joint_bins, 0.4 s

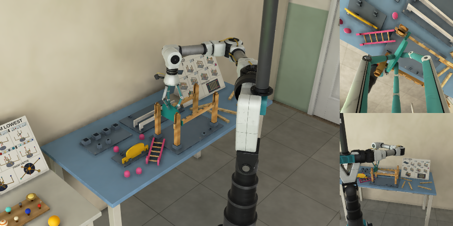R joints 87 75 -83 109 -90 90 -27, 443 -333 214, 3 3 -100, -48 -87 -4, 18, tips 0 -10 198, 16 9 200, -16 9 199. Torso joints 378. Base. Camera -20 1441 1296, 22 -83 -52, -97 -25 0

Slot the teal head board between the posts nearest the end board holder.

130 127 129 128 129 131 128 58 128 115 129 135 132 128 121 133 128 128 128 128 128
